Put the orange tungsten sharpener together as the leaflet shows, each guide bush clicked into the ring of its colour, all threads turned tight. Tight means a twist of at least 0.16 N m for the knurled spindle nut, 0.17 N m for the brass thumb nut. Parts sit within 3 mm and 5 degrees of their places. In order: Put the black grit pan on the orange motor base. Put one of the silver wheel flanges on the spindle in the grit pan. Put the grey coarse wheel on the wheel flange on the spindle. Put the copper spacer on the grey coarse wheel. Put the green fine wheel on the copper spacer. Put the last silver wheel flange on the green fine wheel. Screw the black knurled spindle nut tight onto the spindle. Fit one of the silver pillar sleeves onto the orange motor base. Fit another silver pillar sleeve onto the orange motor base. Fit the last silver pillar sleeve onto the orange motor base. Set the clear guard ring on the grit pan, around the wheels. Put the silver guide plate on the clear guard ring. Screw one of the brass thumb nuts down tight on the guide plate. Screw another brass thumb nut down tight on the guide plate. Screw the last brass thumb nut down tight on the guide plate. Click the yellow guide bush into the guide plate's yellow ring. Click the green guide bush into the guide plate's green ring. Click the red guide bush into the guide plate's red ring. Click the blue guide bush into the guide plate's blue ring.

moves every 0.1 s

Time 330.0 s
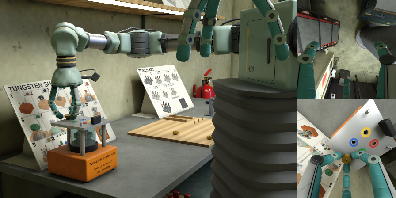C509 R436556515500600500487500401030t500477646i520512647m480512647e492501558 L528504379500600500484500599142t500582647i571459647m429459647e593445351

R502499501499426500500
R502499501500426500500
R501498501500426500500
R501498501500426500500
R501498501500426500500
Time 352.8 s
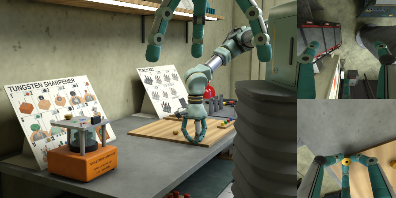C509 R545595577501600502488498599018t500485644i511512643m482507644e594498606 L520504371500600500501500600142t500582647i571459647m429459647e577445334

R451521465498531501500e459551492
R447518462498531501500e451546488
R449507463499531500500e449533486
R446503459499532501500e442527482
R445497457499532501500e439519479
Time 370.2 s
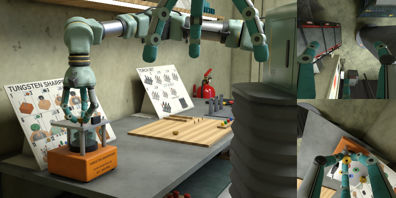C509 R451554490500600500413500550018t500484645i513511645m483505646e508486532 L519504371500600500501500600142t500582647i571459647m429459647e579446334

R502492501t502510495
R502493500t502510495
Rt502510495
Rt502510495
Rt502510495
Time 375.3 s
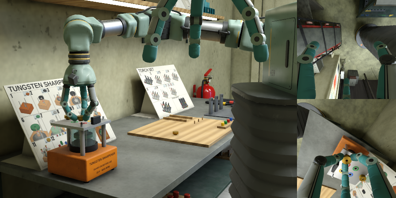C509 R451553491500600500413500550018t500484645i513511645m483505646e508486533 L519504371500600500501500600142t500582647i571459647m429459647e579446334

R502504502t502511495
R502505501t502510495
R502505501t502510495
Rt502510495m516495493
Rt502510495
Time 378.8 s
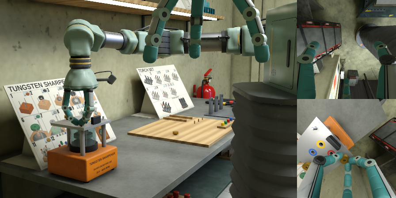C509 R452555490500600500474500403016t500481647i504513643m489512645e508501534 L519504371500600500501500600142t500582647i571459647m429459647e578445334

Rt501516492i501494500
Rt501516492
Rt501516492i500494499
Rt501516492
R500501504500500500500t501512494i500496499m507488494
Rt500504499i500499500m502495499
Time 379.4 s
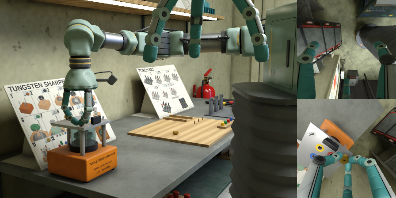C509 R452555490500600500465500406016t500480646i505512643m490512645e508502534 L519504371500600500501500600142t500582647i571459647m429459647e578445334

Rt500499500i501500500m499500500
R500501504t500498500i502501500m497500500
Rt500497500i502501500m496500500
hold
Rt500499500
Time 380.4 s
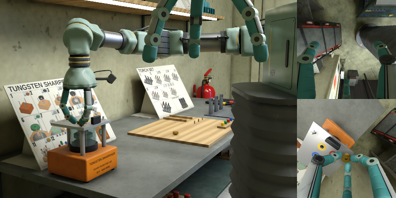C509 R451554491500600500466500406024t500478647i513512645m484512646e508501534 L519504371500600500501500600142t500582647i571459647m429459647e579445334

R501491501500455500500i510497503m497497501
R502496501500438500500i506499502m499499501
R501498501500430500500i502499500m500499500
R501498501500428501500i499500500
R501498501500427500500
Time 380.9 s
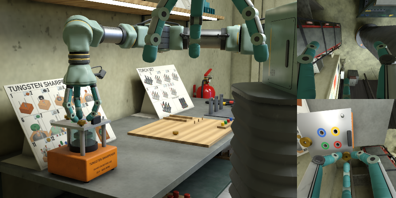C509 R451553491500600500550500413027t500479647i519510647m482511647e508496534 L519504371500600500501500600142t500582647i571459647m429459647e579445334

R502498501500427501500
R502499501500427500500
R502499501500427500500
R502499501500427500500
R502499501500427500500
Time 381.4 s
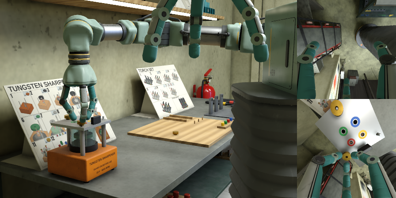C509 R451553491500600500600500497026t500479647i518511647m482511647e508492534 L519504371500600500501500600142t500582647i571459647m429459647e579446334

R502499501500427500500e500498497
R501498501500427501500
R502498501500428500500
R502499501500428500500
R502499501500427500500
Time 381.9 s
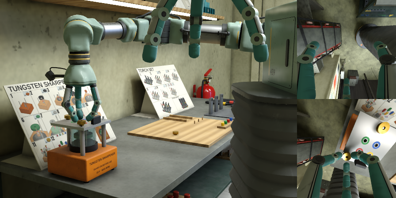C509 R451553491500600500555500583026t500479647i518511647m482511647e508490534 L519504372500600500501500600142t500582647i571459647m429459647e579445333

R501499501500427500500
R501498501500427500500
R501498501500427500500
R502499501500427500500
R502499502500427500500
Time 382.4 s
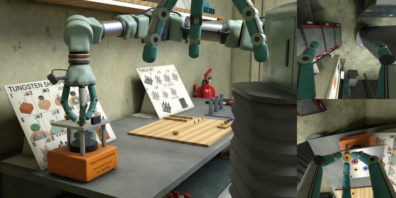C509 R451553491500600500457500590026t500479647i518511647m482511647e508487533 L519504371500600500501500600142t500582647i571459647m429459647e579445333

R502499502500427500500
R502498501500427500500
R501499501500431500500
R501501501500450500500
R501504501
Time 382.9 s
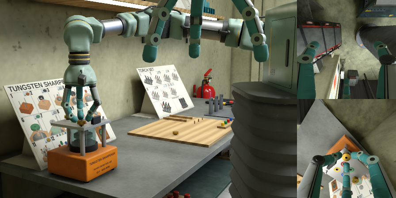C509 R451553491500600500402500522026t500479647i518511647m482511647e508485533 L519504371500600500501500600142t500582647i571459647m429459647e579445333

hold
R502502501500498500500
hold
Rt500504500i496498500m504498500
Rt500505500i495497500m505497500
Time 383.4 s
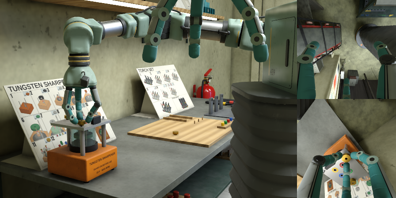C509 R451554491500600500402500518023t500481647i517510647m483510647e508485533 L519504372500600500501500600142t500582647i571459647m429459647e579445333

Rt500505500i495497500
Rt500502499i497498498m503498498
Rt500505497i494496496m508495495
Rt500509495i490494494m512493493
R502500501499504500500t500505498i495498498m507496497
R502500501499523500500i498499499m505498498
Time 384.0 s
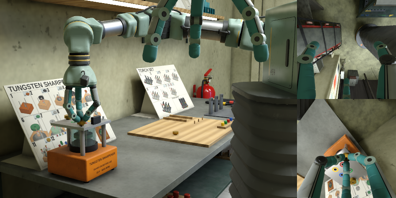C509 R451553491500600500402500520011t500487644i512506645m487507645e508485533 L519504372500600500501500600142t500582647i571459647m429459647e579445333

R502501501499545500500i496498498m505497498
R502501501500563500500t500501499i495498497m506496497e498511498
R502501501500571500500t500502499i493497497m507496497
R502501501500573500500t500503499i492497496m508495496
R502501500499574500500t500504498i491496495m509494495
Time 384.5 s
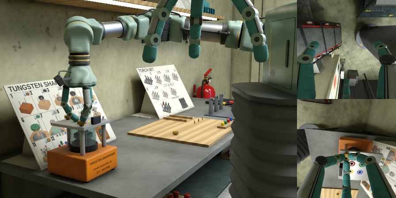C509 R451553491500600500451500587011t500488644i512506645m488508645e508487533 L519504372500600500501500600142t500582647i571459647m429459647e579446334

R502501500499574500500t500505498i490496495m510494495
R502501500499575500500t500506497i489495494m511493494
R502501500499574500500i488494493m512493493
R502501500500574500500t500507496i487494492m513492492
R502501500500574500500
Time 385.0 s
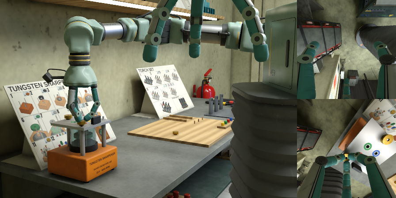C509 R451553492500600500549500587011t500488644i512505645m488508645e508489534 L519504372500600500501500600142t500582647i571459647m429459647e579446334

R502501499500574500500
R502501499499574500500i487494493
R502501500499574500500
R501501500499574500500
R501501500499574500500e498513497
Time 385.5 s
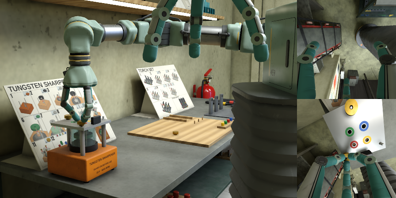C509 R451553491500600500600500503011t500488644i513505645m488508645e508492534 L519504372500600500501500600142t500582647i571459647m429459647e579446334

R501501500499575500500
R501501500500574500500
R501501500500574500500
R501501500500574500500
R501501500499574500500
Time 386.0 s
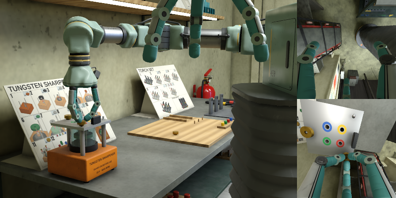C509 R451553491500600500562500422011t500487644i513505645m488507645e508496534 L519504371500600500501500600142t500582647i571459647m429459647e579446334

R501501501499575500500
R501501501499574500500e499516496 Le497499500
R501501501500575500500
R501501501500574500500
R501501501500575500500
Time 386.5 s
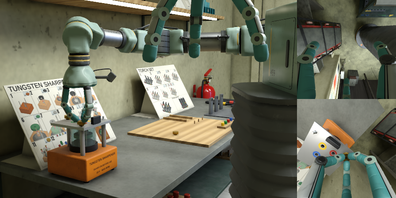C509 R451554491500600500456500410011t500487644i513505645m488507645e508500534 L519504371500600500501500600142t500582647i571459647m429459647e579446334

R502501501500574500500
R502501501500571500500
R502501501500551500500
R502501501500529500500
hold
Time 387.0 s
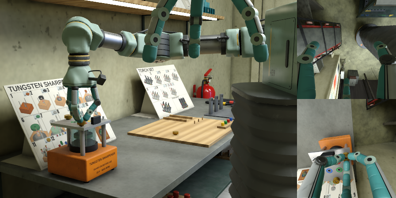C509 R451554491500600500407500464011t500487644i513505645m488507645e508504533 L519504372500600500501500600142t500582647i571459647m429459647e579446333

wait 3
Rt500506497i488496494m511493494
Rt500501500i495499498m504497498
Rt500494502i503504501m496502501
Rt500492503i506506502m493503502
Rt500490503i507506502m492504502
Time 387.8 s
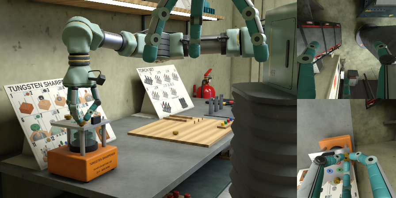C509 R451554491500600500406500466019t500483645i516509646m485509646e508504533 L519504371500600500501500600142t500582647i571459647m429459647e579446333

Rt500490503
Rt500494501i502501500m498501500
Rt500499500
R502497501t500502500i499500500
R502494501
R502493501500488501500
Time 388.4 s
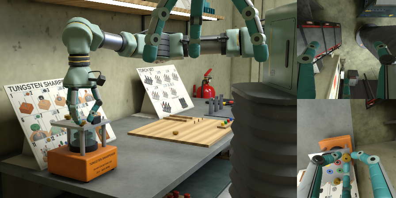C509 R451554491500600500406500466027t500478647i519511646m481511646e508504533 L519504372500600500501500600142t500582647i571459647m429459647e579446333

R501495501500467500500
R501497501500446500500
R501498501500433500500
R502498501500429500500
R502498501500428500500
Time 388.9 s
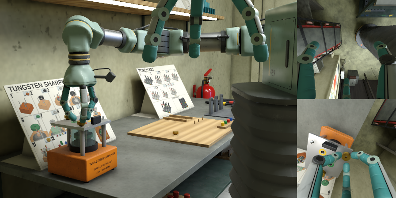C509 R451553491500600500448500415027t500478647i518511646m481511646e508500534 L519504371500600500501500600142t500582647i571459647m429459647e579446333

R502499501500428500500
R501499501500428500500
R501499501500428500500
R501499501500428500500e500495497
R502498501500427500500
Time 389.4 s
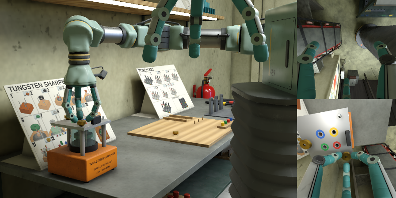C509 R451553491500600500544500410027t500478647i518511646m481511646e508496534 L519504371500600500501500600142t500582647i571459647m429459647e579446333

R502499501500427500500
R502498501500427500500
R502499501500428500500
R501498501500428500500
R502499501500428500500
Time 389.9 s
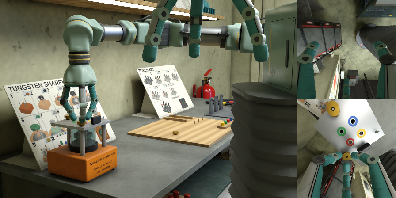C509 R451553491500600500600500491027t500478647i518511646m481511646e508492534 L519504372500600500501500600142t500582647i571459647m429459647e579446333

R501499501500428500500
R501498501500428500500
R502498501500428500500
R502499501500428500500
R502499502500427500500
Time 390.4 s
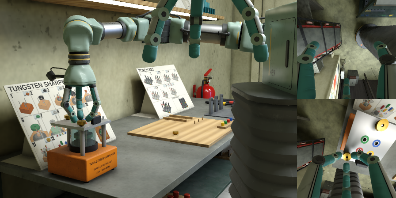C509 R451553491500600500561500579027t500478647i518511646m481511646e508489534 L519504371500600500501500600142t500582647i571459647m429459647e579446333

R501499502500427500500
R502499501500427500500
R502498501500428500500
R502498501500428500500e499499496
R502498501500428500500
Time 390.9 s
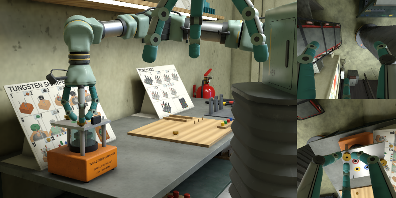C509 R451553491500600500465499594027t500478647i518511646m481511646e508486533 L519504371500600500501500600142t500582647i571459647m429459647e579446333

R501499501500428500500
R501499502500428500500
R501500501500440500500
R502503501500461500500
R502504501
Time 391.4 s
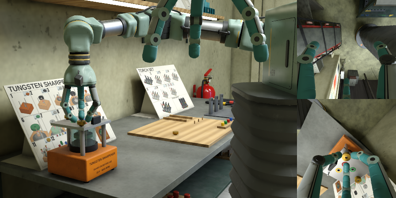C509 R451553491500600500405499530027t500478647i518511646m481511646e508485533 L519504371500600500501500600142t500582647i571459647m429459647e579446333

hold
hold
hold
Rt500506499i496497500m504498500
hold
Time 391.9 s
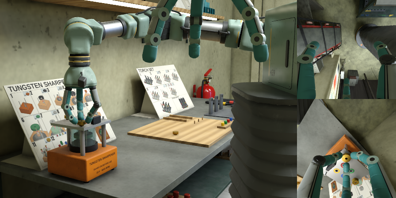C509 R451554491499600500403499526023t500481647i517510647m483510646e508486533 L519504372500600500501500600142t500582647i571459647m429459647e579446333

Rt500506500i496497500m504498500
Rt500502499i498499499m502499499
Rt500506497i493496496m507496496
Rt500509495i489494494m511493494
R501500501500512500500t500505497i495497497m506496497
R501500501499534500500i496498498
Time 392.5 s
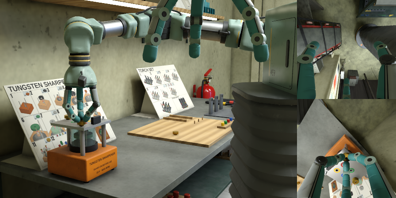C509 R451554491499600500404499528011t500488644i512506644m487507645e508486533 L519504371500600500501500600142t500582647i571459647m429459647e579446333

R502501501499555500500t500501500i496498498m505498498
R502501501499568500500t500502500i495498498m506497498
R502501500500573500500t500503499i494497497m507497497
R502501500500574500500t500504498i492497496m508496496
R502501500500574500500i491496495m509495495e498510497
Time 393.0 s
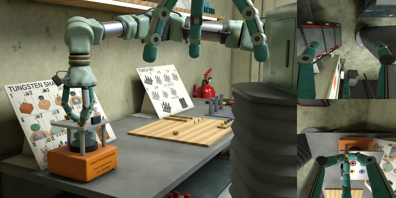C509 R451554491499600500459500591011t500488644i512506645m487507645e508487533 L519504372500600500501500600142t500582647i571459647m429459647e579446333

R502501500499574500500t500505498i490495495m510494495
R502501500499574500500t500506497i489495494m511494494
R502501500499574500500i488494493m512493493
R502501500499574500500t500507497i487494493m513493493
R502501500499574500500
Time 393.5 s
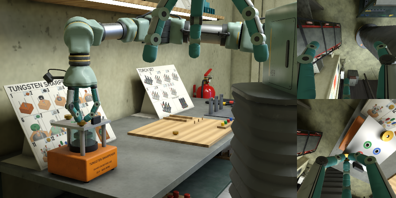C509 R451554491499600500557500582011t500488644i512506645m487507645e508490534 L519504372500600500501500600142t500582647i571459647m429459647e579446333

R502501500500574500500t500507496
R502502500500574500500
R502502500500574500500e498512496
R501501500499574500500
R501501500499574500500
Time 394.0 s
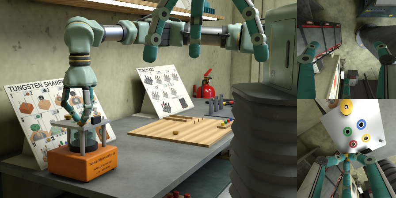C509 R451554491499600500600501494011t500488644i513505645m488507645e508493534 L519504371500600500501500600142t500582647i571459647m429459647e579446334

R501501500499574500500
R501501500499574500500
R501502500499574500500
R501502500500574500500e499515497 L501499501
R501501500500574500500
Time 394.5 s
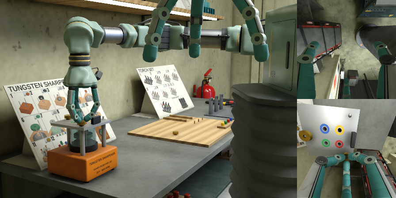C509 R451554491500600500547500412011t500488644i513505645m488507645e508496535 L519504372500600500501500600142t500582647i571459647m429459647e579446334

R501501500500575500500
R501501501499575500500
R501502501499574500500
R501502501500574500500
R501502501500574500500
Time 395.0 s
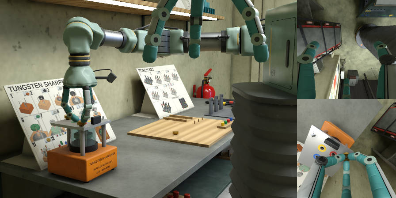C509 R451554491500600500448500414011t500488644i512505645m488507645e508501534 L519504371500600500501500600142t500582647i571459647m429459647e578446333

R502501500500574500500
R502501501500562500500
R502501501500540500500
hold
hold
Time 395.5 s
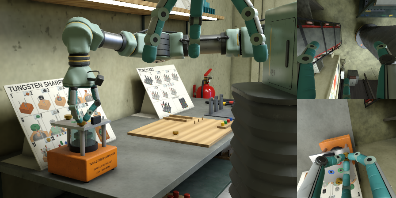C509 R451554491500600500404500473011t500488644i512505645m488507645e508504533 L519504372500600500501500600142t500582647i571459647m429459647e578446334

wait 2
Rt500506497i489495494m511494494
Rt500501499i495499497m504498497
Rt500494502i503504501m497502501
Rt500491503i506505502m494504502
Rt500490503i507506502m493504502
Rt500489503m493504502
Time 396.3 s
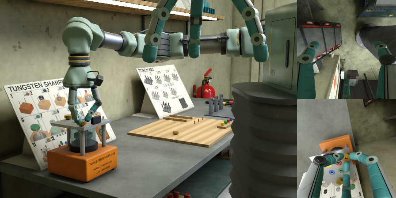C509 R451554491500600500403500474022t500481646i517509646m483510646e508504533 L519504371500600500501500600142t500582647i571459647m429459647e579446333

Rt500495501i502501501m498501501
Rt500501500
R502497501
R502495501
R501494501499488500500
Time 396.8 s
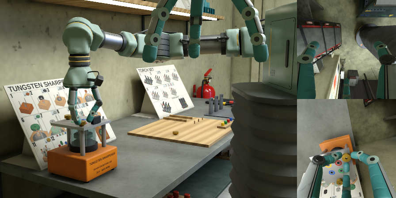C509 R451554491500600500403500474027t500479647i519511647m481511647e508504534 L519504372500600500501500600142t500582647i571459647m429459647e579446333

R501495501500466500500
R501496501500445500500
R502498501500432500500e499493497
R502498501500428500500
R502499501500427500500
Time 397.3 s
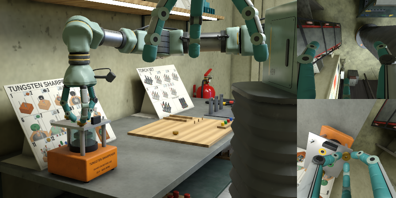C509 R451553491500600500450500413027t500479647i519511647m481511647e508501534 L519504372500600500501500600142t500582647i571459647m429459647e578445333

R501499501500426500500
R501499501500426500500
R501498501500426500500
R502498501500427500500
R502498501500427500500
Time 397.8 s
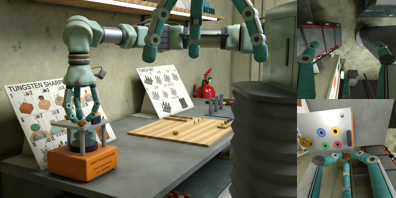C509 R451553491500600500549500413027t500479647i519511647m481511647e508496534 L519504371500600500501500600142t500582647i571459647m429459647e578445333

R502499501500427500500
R502499501500426500500
R502499501500426500500
R502499501500427500500
R501498501499427500500
